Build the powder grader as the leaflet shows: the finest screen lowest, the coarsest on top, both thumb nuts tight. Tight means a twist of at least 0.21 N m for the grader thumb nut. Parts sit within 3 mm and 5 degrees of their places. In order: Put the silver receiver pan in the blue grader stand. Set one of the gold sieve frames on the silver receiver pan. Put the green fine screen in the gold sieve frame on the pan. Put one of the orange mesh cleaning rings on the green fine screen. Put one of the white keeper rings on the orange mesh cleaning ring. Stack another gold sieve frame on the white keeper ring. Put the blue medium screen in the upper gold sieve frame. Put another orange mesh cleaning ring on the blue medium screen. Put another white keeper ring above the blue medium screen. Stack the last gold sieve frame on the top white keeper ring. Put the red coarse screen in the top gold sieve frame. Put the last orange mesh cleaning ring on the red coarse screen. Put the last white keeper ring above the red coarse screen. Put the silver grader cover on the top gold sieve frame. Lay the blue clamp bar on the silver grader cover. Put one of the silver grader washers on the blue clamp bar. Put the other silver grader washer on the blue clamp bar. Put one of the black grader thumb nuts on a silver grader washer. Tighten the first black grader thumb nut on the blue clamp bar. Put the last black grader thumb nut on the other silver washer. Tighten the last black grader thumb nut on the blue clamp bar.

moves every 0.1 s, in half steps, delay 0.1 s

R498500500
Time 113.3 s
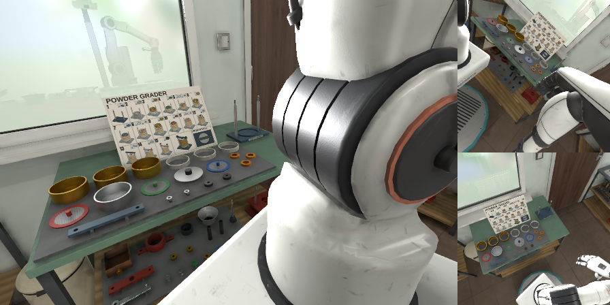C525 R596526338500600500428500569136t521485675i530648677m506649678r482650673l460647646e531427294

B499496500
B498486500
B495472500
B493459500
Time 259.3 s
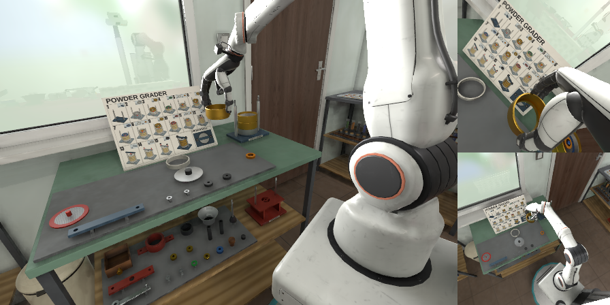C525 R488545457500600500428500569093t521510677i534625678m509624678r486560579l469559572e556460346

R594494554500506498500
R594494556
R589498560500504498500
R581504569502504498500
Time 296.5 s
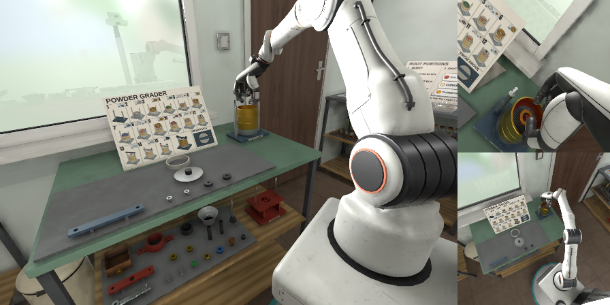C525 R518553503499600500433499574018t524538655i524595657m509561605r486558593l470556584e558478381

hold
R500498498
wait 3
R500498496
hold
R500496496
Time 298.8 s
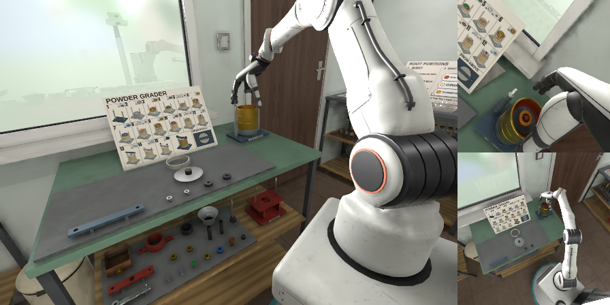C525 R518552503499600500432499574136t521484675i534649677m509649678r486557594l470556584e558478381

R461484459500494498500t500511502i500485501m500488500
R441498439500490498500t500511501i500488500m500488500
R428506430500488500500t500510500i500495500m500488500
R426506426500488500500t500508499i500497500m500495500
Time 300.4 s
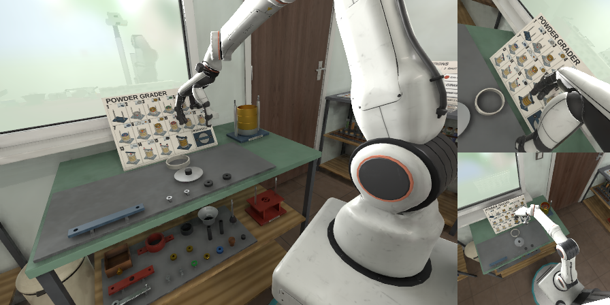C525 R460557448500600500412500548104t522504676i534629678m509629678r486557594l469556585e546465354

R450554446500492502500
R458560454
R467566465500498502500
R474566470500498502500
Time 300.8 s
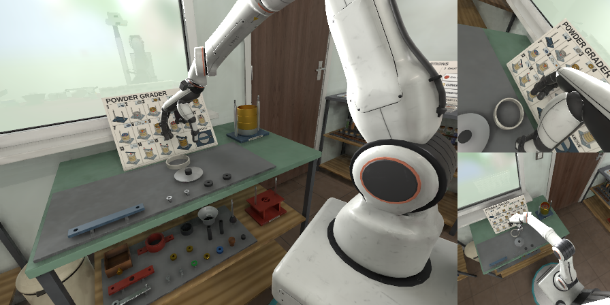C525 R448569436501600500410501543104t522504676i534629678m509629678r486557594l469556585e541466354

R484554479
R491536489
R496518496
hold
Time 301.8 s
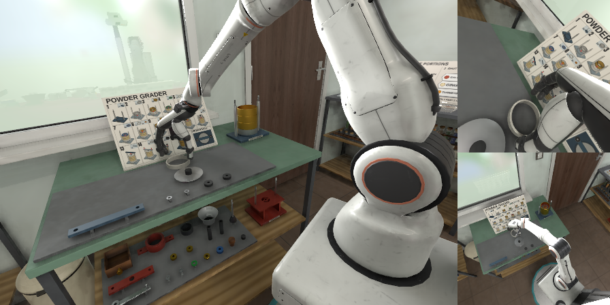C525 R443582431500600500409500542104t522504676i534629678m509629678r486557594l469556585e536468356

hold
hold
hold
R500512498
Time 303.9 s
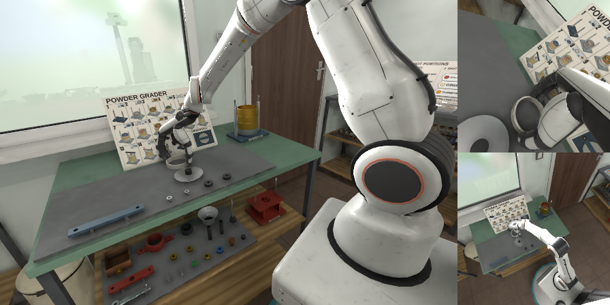C525 R443588431500600500409500542085t521514677i534619678m509621678r486557589l470557580e534470358

R500460500m500491499r500501496l500501497
R500464498t500516499r499501496l500501497
R502478498
Rr499501496l500501497
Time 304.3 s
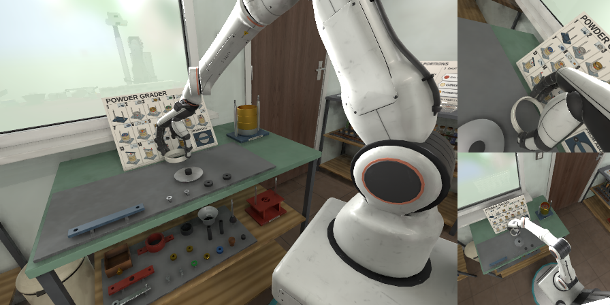C525 R443580431500600500409500542085t522513677i534619678m509620678r486558584l470558576e537468356

hold
Rl500501497
R502496500t501516499r500502498
R506482502
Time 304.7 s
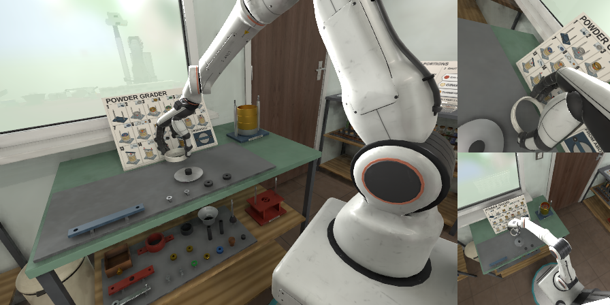C525 R443580431500600500409500542085t522513677i534619678m509620678r486558581l469559573e537468355

R511462509
R525438518r500502499
R536424525498502500500
R547416534498504500500
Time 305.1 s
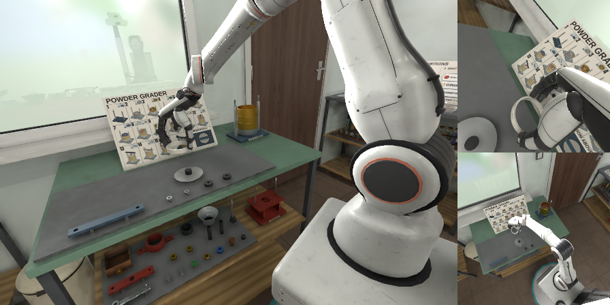C525 R447571434500600500409500542085t522513677i534619678m509620678r486561579l469559572e540466354

R557422541500506500500
R566432548500506498500
R574440552498508498500
R580452557498510498500
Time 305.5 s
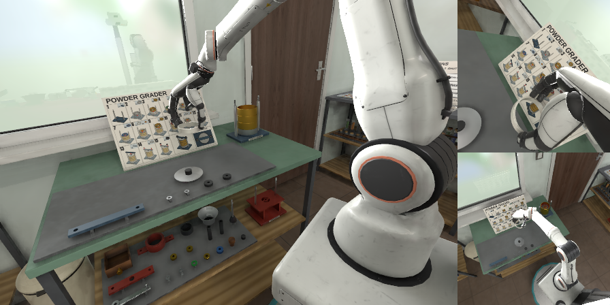C525 R460555443500600500411500546085t522513677i534619678m509620678r486561579l469559572e547463351

R583462559500512498500
R583470559500512500500
R585474559500512500500
R585474561500514498500
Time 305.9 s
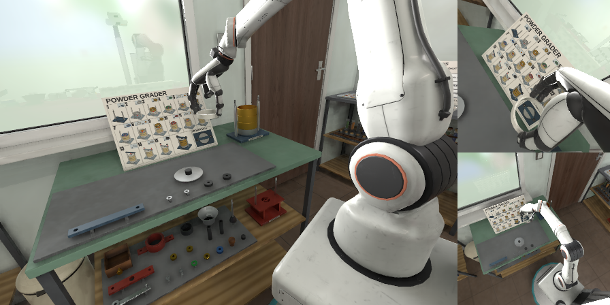C525 R477547456499600500416499554085t522513677i534619678m509620678r486561579l469559572e552463352

R583476559500514498500
R585474559500512498500
R585474559500512498500
R583474559500512498500
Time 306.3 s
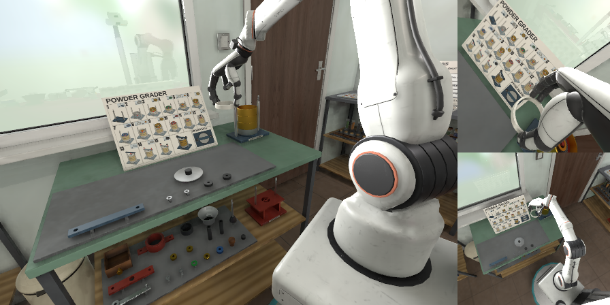C525 R496542469499600499421500562085t522513677i534619678m509620678r486561579l469559572e556463356

R583476561500512498500
R583482565500514498500
R577490569502514498500
R556510571502510498500
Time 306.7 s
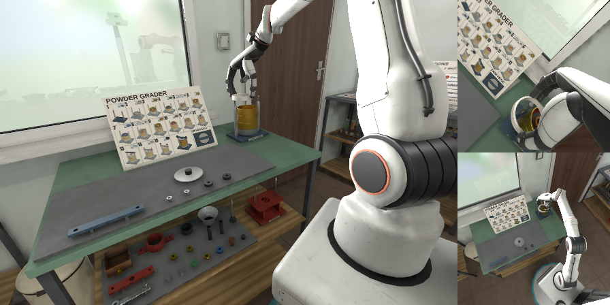C525 R514537483500600499428501569085t522513677i534619678m509620678r486561579l469559572e559466363

R538528573502508498500
R513546567500506498500
R495552558502504500500
R485546539
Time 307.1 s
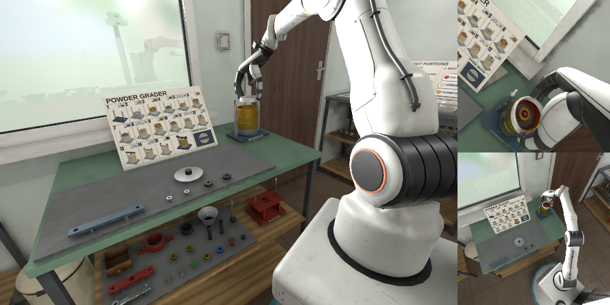C525 R521544499500600498432502573085t522513677i534619678m509620678r486561579l469559572e560474376

R486530523
R491512509
hold
R498496496
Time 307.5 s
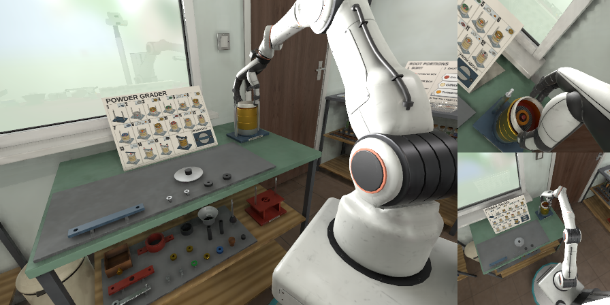C525 R519550504500600499432501573085t522513677i534619678m509620678r486561579l469559572e559480382

hold
hold
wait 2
R498498496
hold
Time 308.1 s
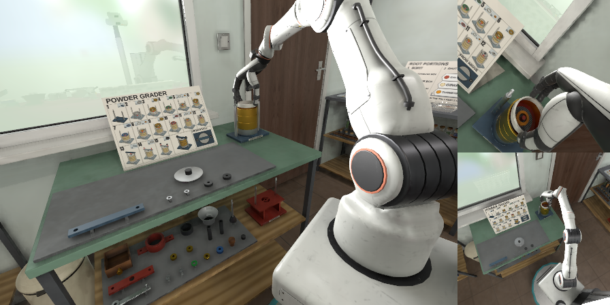C525 R518550504500600500432500573085t522513677i534619678m509620678r486561579l469559572e558479382

hold
hold
R500500498
R500504498500502498500
R502506498
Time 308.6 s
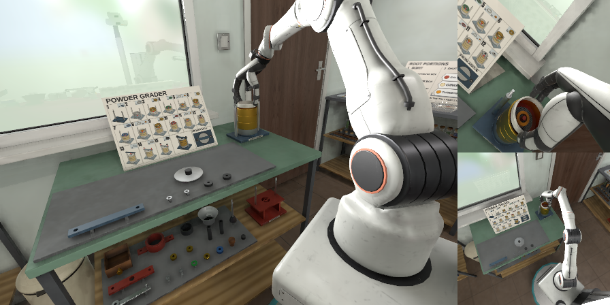C525 R518550504500600500432500573085t522513677i534619678m509620678r486561579l469559572e558479382

R500506498502500500500
R500506498
R500506496
hold
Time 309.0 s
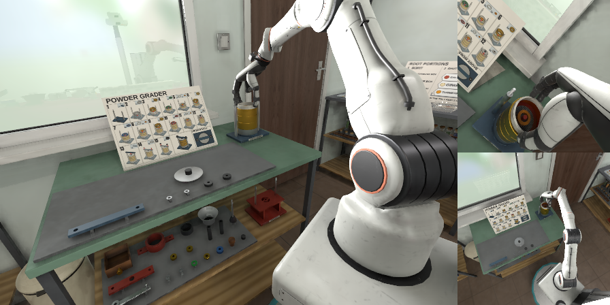C525 R518552504501600500432500574085t522513677i534619678m509620678r486561579l469559572e558479382

R500500498
hold
hold
hold
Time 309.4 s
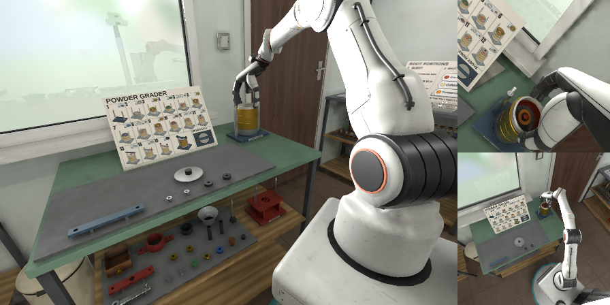C525 R518553504501600500432500574085t522513677i534619678m509620678r486561579l469559572e558479382

Rt500508500i500496500m500496500
Rt500501500i500499500m500499500
Rt500499500i500501500m500501500
Rt500499500i500502500m500502500
Rt500498500i500503500m500502500
Rt500498500i500503500m500503500
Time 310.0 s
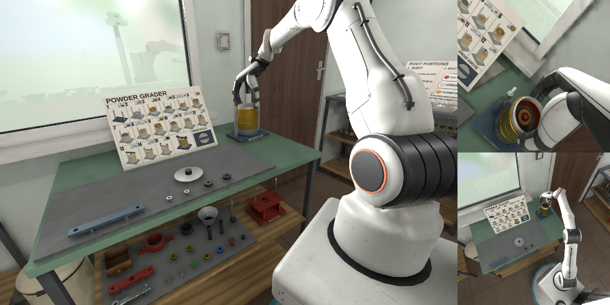C525 R518553504501600500432500574088t522511677i534620678m509622678r486561579l469559572e558479382

Rt500496500i500504500m500504500r500498505l501498504
Rm500503500l500498504
Rr500497509l501497508
Rr500499506l500499505
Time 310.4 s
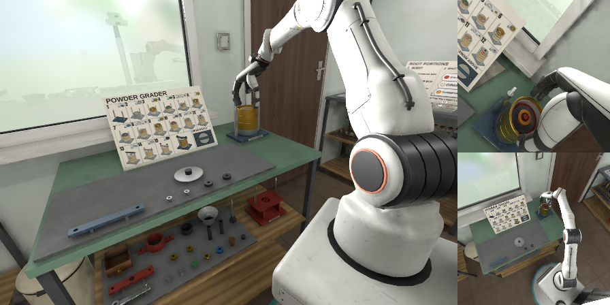C525 R518553504501600500432500574096t522508677i534625678m509626678r486559583l469558575e558479382

Rr499500505l500500504
Rr500500503l500500502
R500494498r500500503l501500502
R500486498r500500503l501500502
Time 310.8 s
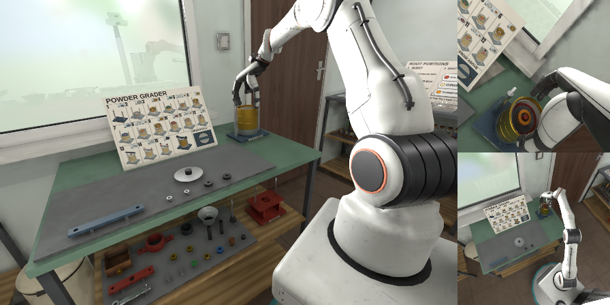C525 R518553504501600500432500574097t522507677i534625678m509626678r486558590l469556581e558479382

R500482496r500499502l501500502
R500480498
R500486498r500499501l500499501
hold
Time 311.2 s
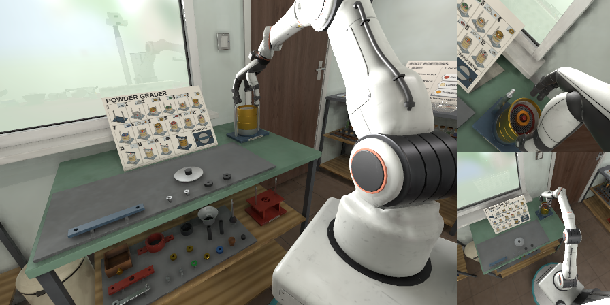C525 R518550504500600500432500574097t522507677i534625678m509626678r486557593l470556584e558479381

hold
Ri500501500
Rt499498500i498504500m499492498
Rt500491501i495512501m498469487
Rt500483500i492516500m499443456
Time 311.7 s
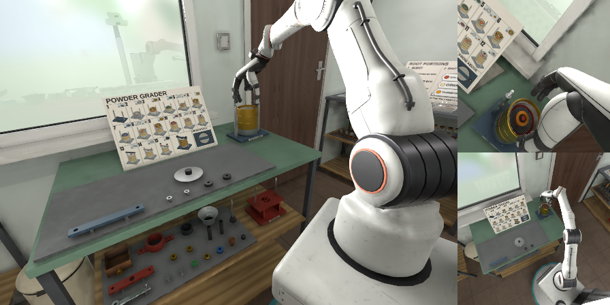C525 R518550504501600500432500574097t521505677i533628678m508620676r486557594l469555584e558479381

Rt500482499i491513499m501450438
Rt500488497i493510497m502474447
Rt500495498m501494474
Rm500499492
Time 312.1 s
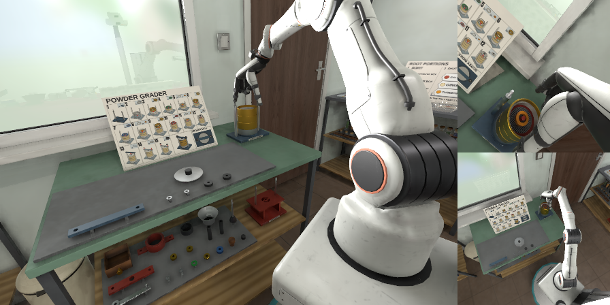C525 R518550504501600500433500574097t521485675i522645677m509562610r486557594l469555584e558479381

hold
Rt500499500
hold
hold
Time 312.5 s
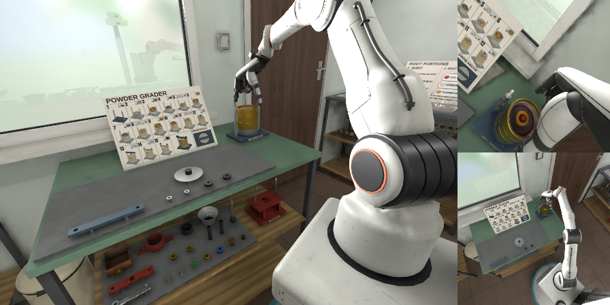C525 R518550504501600500432500574097t521484675i522643678m509562606r486557594l469555584e558479381

hold
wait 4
R498486494t500509501i499498500
R493480485500502500500t500515501i499492500
R481484466500504500500t500515501i500492500
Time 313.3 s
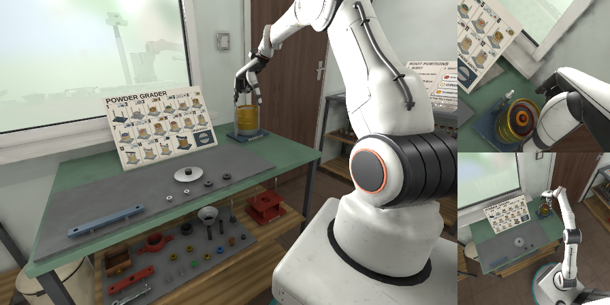C525 R518549503501600500432500574093t521487676i522641678m509562606r486557594l469555584e558478381

R470498447500504500500t500513500i500493499
R461504435500504500500t500513500i500492499
R458506428500506500500t500513500i500490500
R456508426500506500500t500513500i500489500
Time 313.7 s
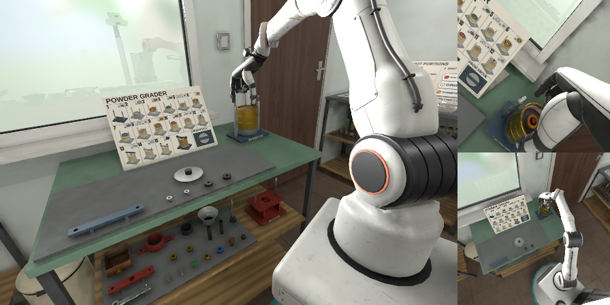C525 R512548494500600500435500576068t521507676i521630678m509562606r486557594l469555584e557472372

R456508424500506498500t500510498i500488500
R456508426498506498500t500509493i500489497
R456508426498506500500t500509486i500489489
R458510426t500506488i502488480
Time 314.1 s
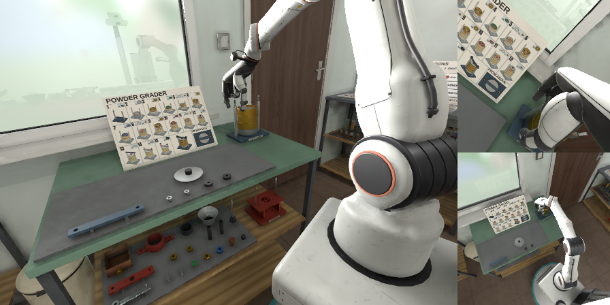C525 R502551478501600500439500579044t521522674i521614677m509562606r486557594l469555584e555465359

R456508424500504500500t500503492i502489483
R458508426500506500500t502507491i502492491
R456508426498506500500t502509493i500497498
R456510426498506500500t501504495i500498499
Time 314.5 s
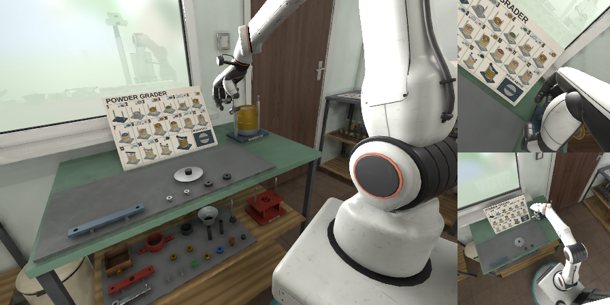C525 R493553462500600501443500582029t522530660i523599657m509562606r486557594l469555584e556461348

R456510426498506500500
R458508428498506500500t500499500
R456510426498506500500t500501500i500499500
R456510426500504502500t500502500
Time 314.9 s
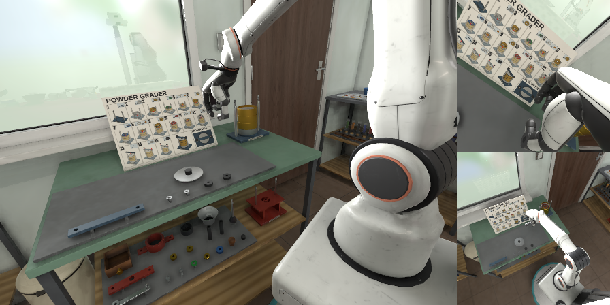C525 R483556446501600500447500585024t523534655i524597656m509562606r486557594l469555584e556458339

R456512426500504502500t501504499i501498499m500500498r500500499l501500499
R458516428498506500500t501502500i500499500m500500499r500501500l501500500
R458522428498506500500
R461532433498504500500m500500501
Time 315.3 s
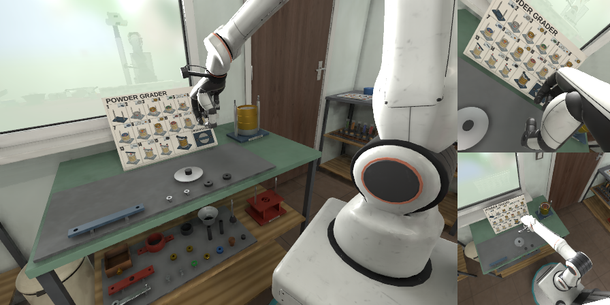C525 R473559431500600501451500587020t524537654i524596656m509562604r486557593l470555584e557457333

R463540437498504500500
R468544445498504502500
R474548452
R478554456
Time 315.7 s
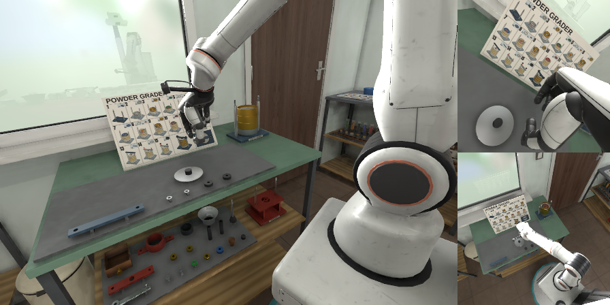C525 R465567417501600501454500589020t524537655i524596656m509561605r486558594l470555584e555458332

R479554462498502500500
R485556469
R488552477
R493542483
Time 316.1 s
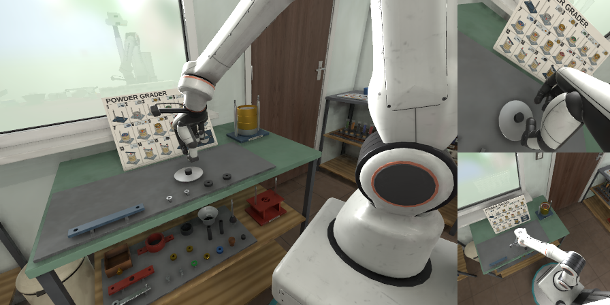C525 R460579409501600500455500589020t524537655i524596656m509561605r486558594l470555584e550459334

R497526490
R500510494
hold
R502498500
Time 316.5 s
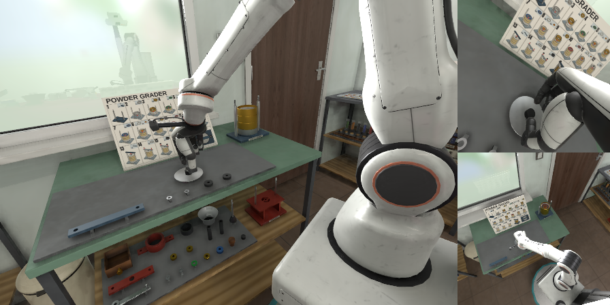C525 R459586407501600500455501589020t524537655i524596656m509561605r486558594l470555584e546460336

hold
R502500500
R502508502
R504518502
R504524502
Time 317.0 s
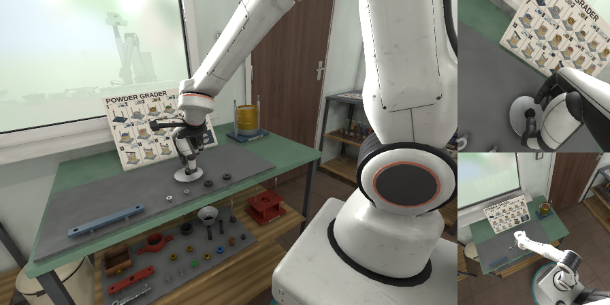C525 R459587407500600500455500589020t524537655i524596656m509561605r486558594l470555584e546460336

R502522500
R502512498
hold
hold
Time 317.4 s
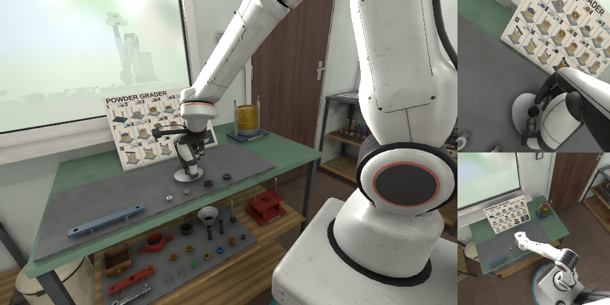C525 R459591407501600500455501589020t524537655i524596656m509561605r486558594l470555584e544461338

Rt500503500i500497500
Rt500505500i500495500
Ri501495500
Ri501495500
